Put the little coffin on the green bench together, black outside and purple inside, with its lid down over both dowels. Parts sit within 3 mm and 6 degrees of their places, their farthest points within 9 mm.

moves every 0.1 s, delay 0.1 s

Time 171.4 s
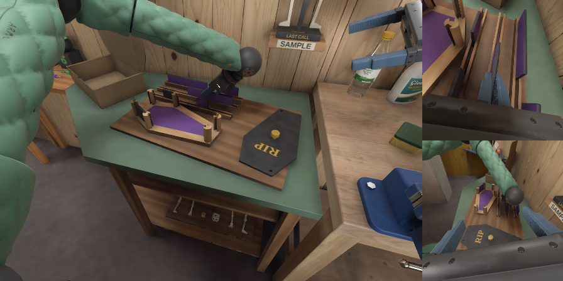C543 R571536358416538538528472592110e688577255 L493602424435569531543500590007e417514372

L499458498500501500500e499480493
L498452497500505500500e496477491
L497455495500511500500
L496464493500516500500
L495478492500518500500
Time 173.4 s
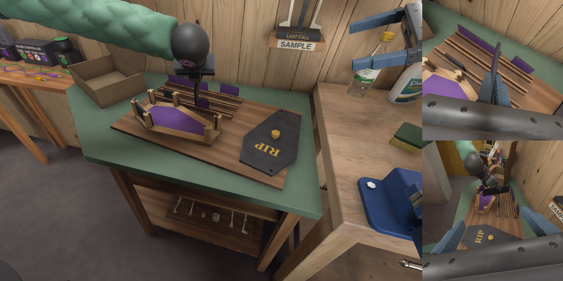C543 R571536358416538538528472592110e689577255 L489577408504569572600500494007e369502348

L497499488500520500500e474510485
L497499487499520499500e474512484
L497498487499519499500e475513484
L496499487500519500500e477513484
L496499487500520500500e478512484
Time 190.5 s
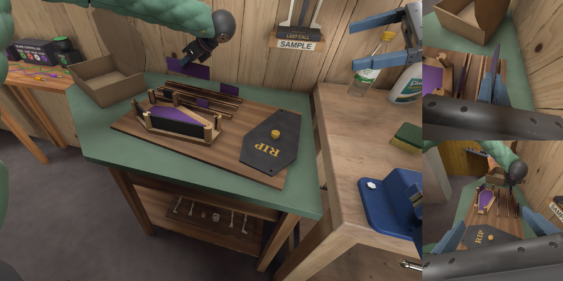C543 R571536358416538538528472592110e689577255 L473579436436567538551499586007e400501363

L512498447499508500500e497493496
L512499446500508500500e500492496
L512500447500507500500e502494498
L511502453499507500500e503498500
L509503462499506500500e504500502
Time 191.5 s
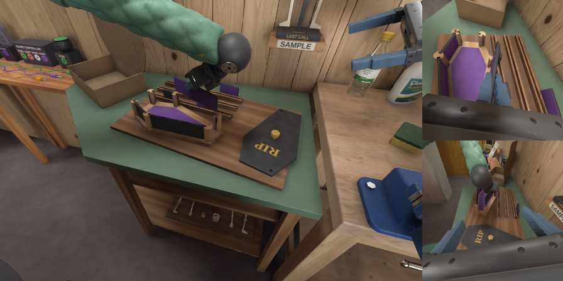C543 R571536358416538537528472592110e689577255 L482581398445567550568500574007e396496359

hold
hold
hold
L498503499
L498507499499500500500
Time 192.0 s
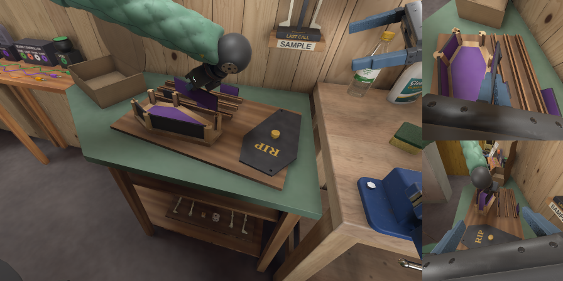C543 R571536358416538538528472592110e689577255 L483581398445567550568500574007e396495359

L498507500
L499505500
L499505499
L499506499
L499510499
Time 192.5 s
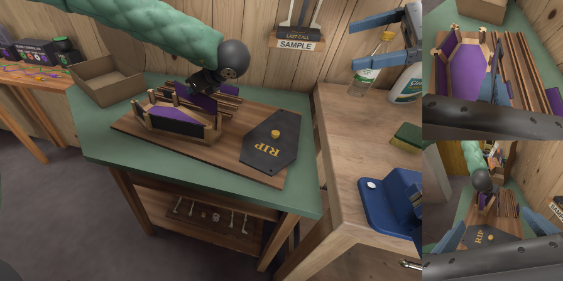C543 R571536358416538538528472592110e689577255 L482585398445567550568501574007e397498360

L499517499
L499524499e513514511
L500523499e510514510
L499519499e508512508
L498512499e506509506
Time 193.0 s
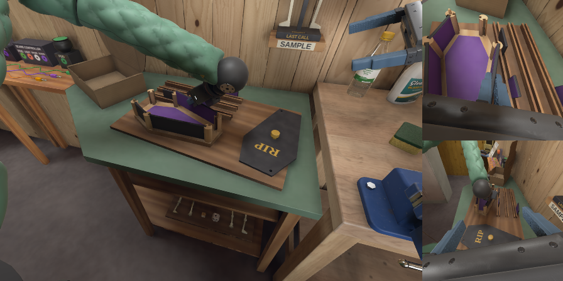C543 R571536358416538538528472592110e689577255 L482596398445567550568501574007e399502363

L499505499
L499502499
hold
hold
L499499499500500499517
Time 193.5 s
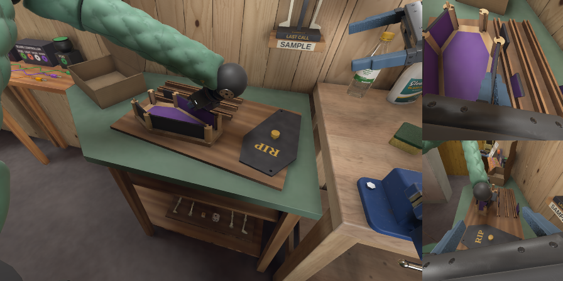C543 R571536358416538538528472592110e689577255 L482598398445567550568501574007e400504365

hold
hold
hold
hold
hold
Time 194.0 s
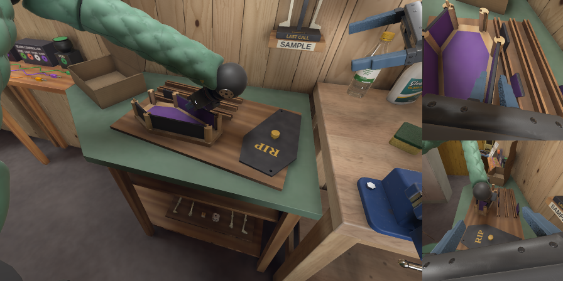C543 R571536358416538538528472592110e689577255 L483598398446567550568500574024e399504364

hold
L498486499
L500474501500499500508
L508467509500498500500
L518470519499497499500e518491502
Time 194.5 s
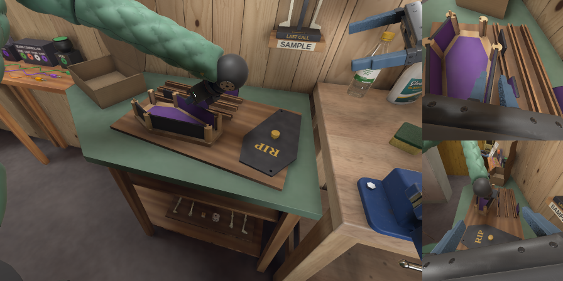C543 R571536358416538537528472592110e689577255 L482593398445567550567500574024e398502363

L528481530498496498500e530497508
L533494537498494497500e538507514
L536499541498494497500e543513517
L537499541498494497500e544514516
L536499539498494496500
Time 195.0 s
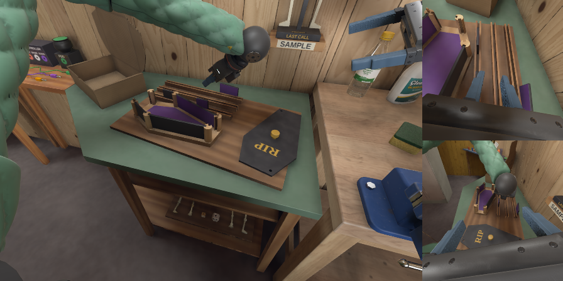C543 R571536358416538537528472592110e688578255 L499585416443571541560501580032e412501366

L535500538499494496500
L531504534499495497500
L525508527500496498500
L514513516500498498500
L504514506
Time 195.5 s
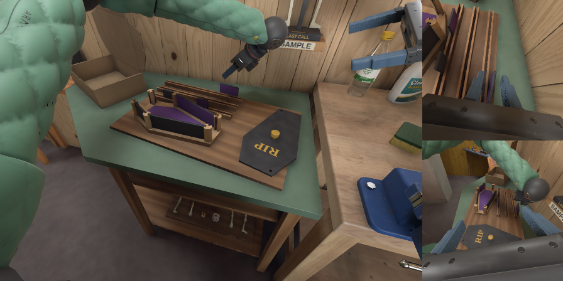C543 R571536358416538538528472592110e688577255 L515588434443575534551501586032e431508372

L499509500
hold
L499499499
hold
L499501499
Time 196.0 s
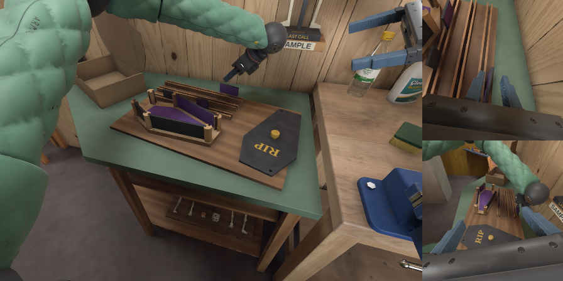C543 R571536358416538538528472592110e688577255 L516592435444576534552500586032e433511373

L499507499
L498515499500501500500
L498519499
L498519499e510514505
L499514499e510511504
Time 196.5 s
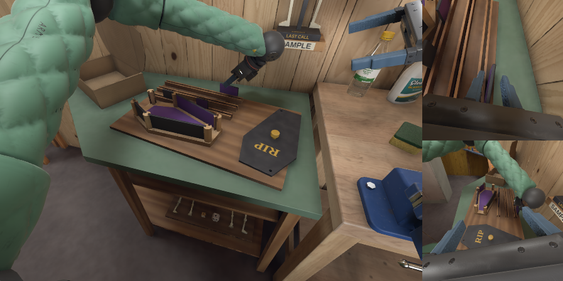C543 R571536358416538538528472592110e688577255 L516599435444576534552500585032e433514374

L499510499
L499505499
hold
hold
L499498499500500500468
hold
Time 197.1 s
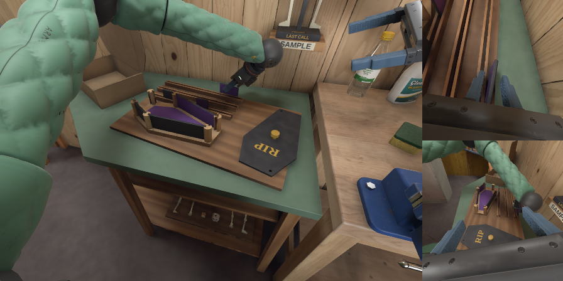C543 R571536358416538538528472592110e688577255 L516603435444576534552500585032e434516375

hold
hold
hold
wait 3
L499487499
L498474499
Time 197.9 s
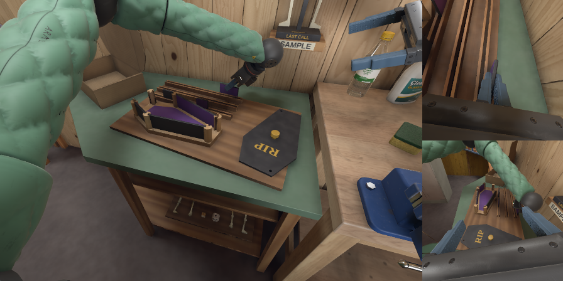C543 R571536358416538538528472592110e688577255 L516603435444575534552500585006e434516375

L495461498500499500500
L489456496500498500500
L477459492500496500500
L464465488500494500500e475484491
L454476484500493500500e467488491
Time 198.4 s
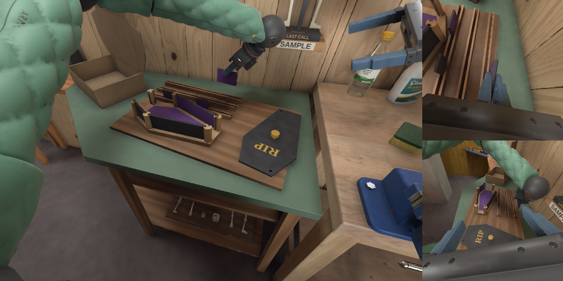C543 R570536358416538538528472592110e688577255 L511585433443575533550500587006e428507372

L449484483500492500500e463493491
L448492482500491500500
L448496482500490500500
L448498482500491500500
L449499482499491500500
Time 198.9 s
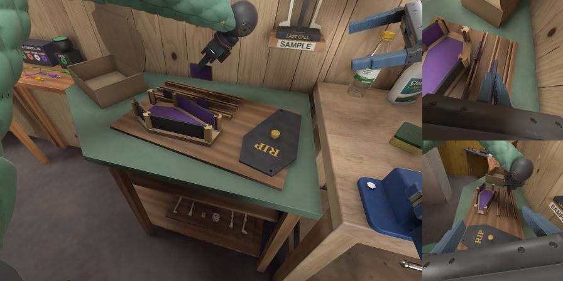C543 R571536358416538538528472592110e689577255 L486577425439576525537499593006e405502365

L447499482499491501500e464504488
L449499483500491500500e465503486
L456500484500492500500
L464503487500494500500
L477507492500496501500
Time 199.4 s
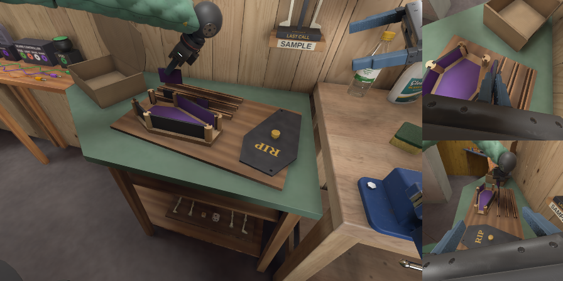C543 R571536358416538538528472592110e689577255 L460578416436576515522500598006e384503357

L488510496
L496507498
hold
hold
L499499499
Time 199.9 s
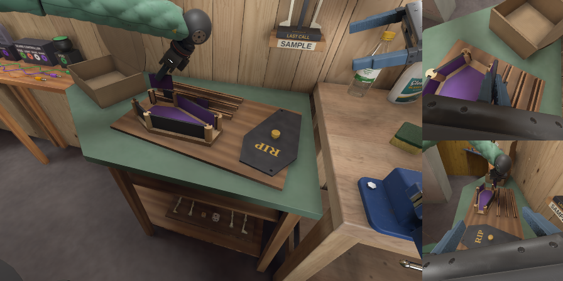C543 R571536358416538538528472592110e689577255 L454581414435575512519500598006e379505355

L499500499
L499503499500500499500
L499507499
L499507499
L499505499
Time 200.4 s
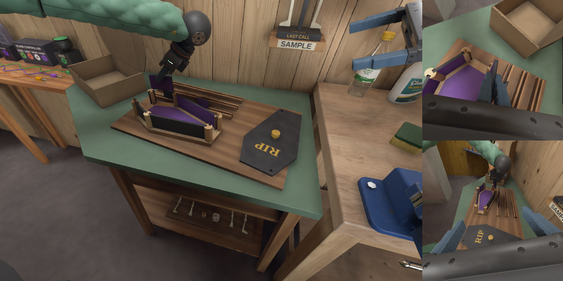C543 R571536358416538538528472592110e689577255 L454583414436576512519500598006e379506356

L499505499
L499507499
L499511499
L499515499e507507507
L499521499e508509508
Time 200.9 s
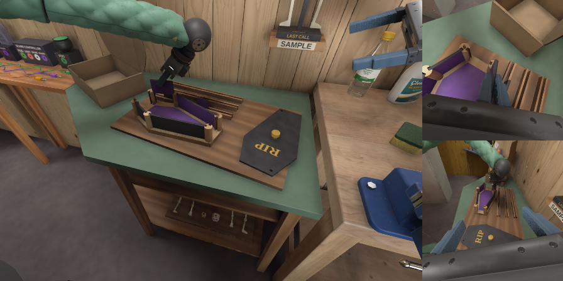C543 R571536358416538538528472592110e689577255 L454587414436576512519500598006e379508357

L499523499
L499520499
L499512499
L499506499
hold
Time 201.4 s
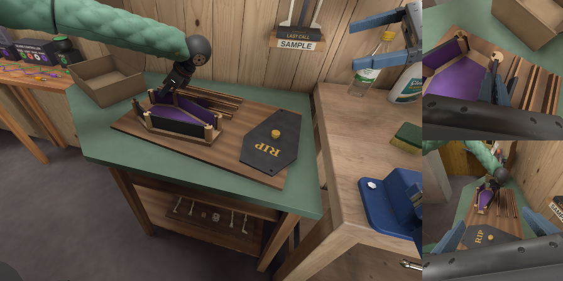C543 R571536358416538537528472592110e689577255 L454598414436575512519500598006e380512359

hold
hold
L499500500500500500517
hold
hold
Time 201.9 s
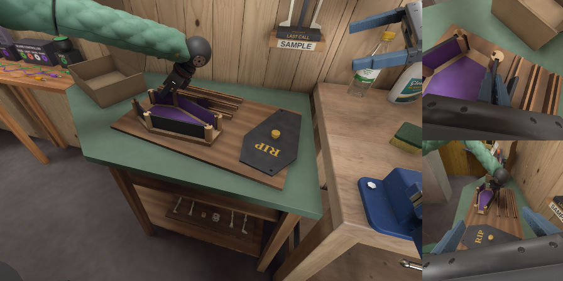C543 R571536358416538538528472592110e689577255 L454598414436575512519500598017e381512359

hold
hold
hold
L498488499
L499477500500501500494
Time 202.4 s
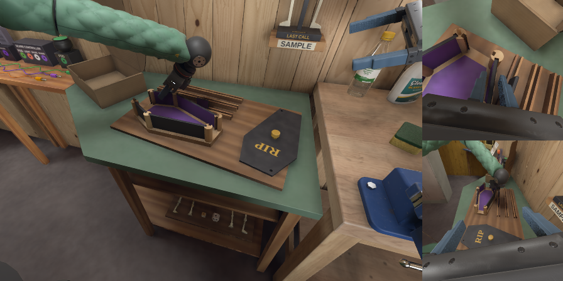C543 R571536358416538538528472592110e689577255 L454598414435575512519500598023e381512359

L501469503500503499500
L503469508500506499500
L506479515500511500500e508491501
L508491520500514500500e510495504
L508500518500513499500
